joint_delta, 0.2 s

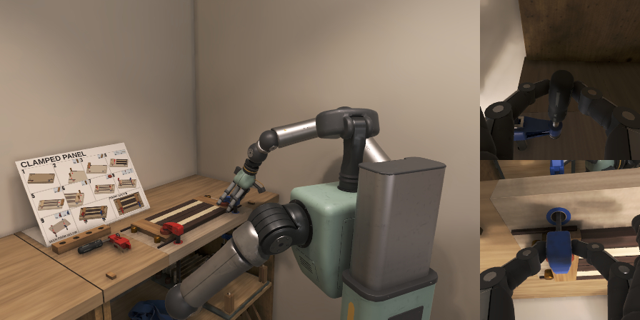R joints 136 -2 -114 92 -51 21 72, 547 136 915, 36 21 -91, -51 86 0, 18, tips 0 -20 144, 23 79 145, 0 16 145, -23 89 140. L joints 24 43 -64 71 29 51 -29, 603 172 644, 56 -78 27, 81 58 0, 16, tips 0 19 144, 23 -98 134, 0 -15 146, -23 -96 134. Torso joints 501. Base. Camera -655 650 1413, 89 -39 -24, -40 -92 1

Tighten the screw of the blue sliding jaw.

R498498499499500498500485t500524489i500500500m500465480r500501500 L496496505497504506503484t500480490i500506505m500532482r500505504 B500500500
